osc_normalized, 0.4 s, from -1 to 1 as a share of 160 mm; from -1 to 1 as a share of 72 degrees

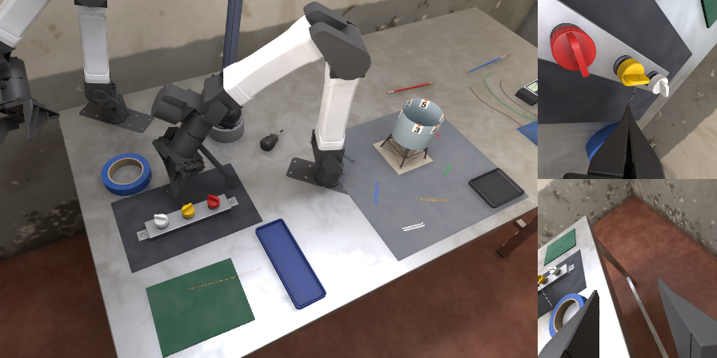R 311 -360 927, 68 52 -51, 47 -85 -24, 75. L 272 -4 857, 43 -39 -82, 78 -29 55, 0. Camera 687 308 1558, -59 -15 -79, -32 95 6

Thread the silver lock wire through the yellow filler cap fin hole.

[0.000, 0.000, 0.000, 0.000, 0.000, 0.000, -1.00, 0.039, 0.095, 0.004, 0.001, 0.000, 0.003, 1.00]
